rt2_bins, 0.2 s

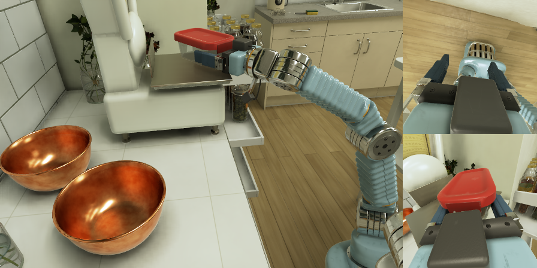R 566 -376 1204, 65 -76 0, -76 -65 0, 86. L 425 203 943, 0 0 -100, 0 -100 0, 94. Camera 658 341 1425, -6 -83 -55, -99 10 -4

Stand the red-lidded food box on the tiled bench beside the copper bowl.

0 128 128 129 127 128 128 39 128 128 128 128 128 128 0
